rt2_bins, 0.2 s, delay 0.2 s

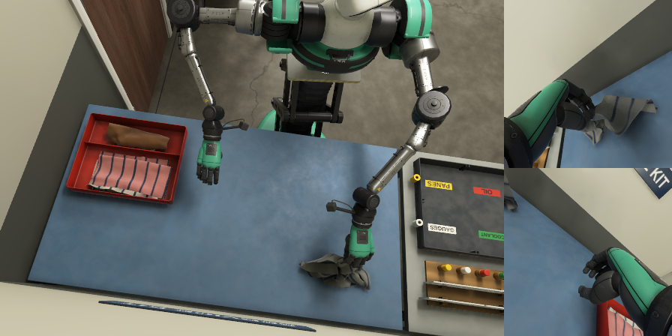R 449 -405 961, 35 -2 -94, 94 -6 35, 25, tips 15 27 124, 21 67 126, 4 67 125, -13 67 122, -28 69 109. L 716 35 971, 26 -1 -97, -97 1 -26, 0, tips 17 -45 122, 22 -57 125, 4 -58 124, -13 -53 122, -28 -55 109. Base. Camera 844 -350 2083, -36 6 -93, 0 100 7

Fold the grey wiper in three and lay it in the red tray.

0 124 124 128 128 128 127 188 128 128 128 128 128 128 128 128 128 128 128 128 128 128 128 128 121 128 129 129 125 255 128 128 128 128 128 128 128 128 128 128 128 128 128 128 128 128 128 131
